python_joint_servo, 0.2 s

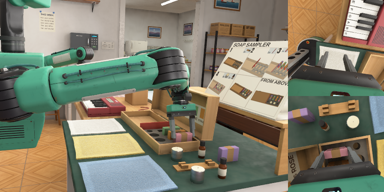R joints 103 18 -110 79 -83 91 -30, 661 -114 58, 0 -29 -96, -100 1 -1, 75. L joints 112 90 -92 137 105 -103 -42, 346 393 144, 0 0 -100, 100 -1 0, 51. Torso joints 454. Base. Camera 153 -957 379, 36 92 -17, 93 -36 5
right.servo_j([1.803, 0.306, -1.917, 1.387, -1.454, 1.593, -0.530])
right.gripper.move(0.075)
left.servo_j([1.953, 1.563, -1.599, 2.387, 1.830, -1.803, -0.731])
left.gripper.move(0.051)
torso.move(0.454)
base.move(0.000, 0.000, 0.000)

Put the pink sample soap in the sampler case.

right.servo_j([1.796, 0.306, -1.921, 1.392, -1.460, 1.586, -0.525])
right.gripper.move(0.070)
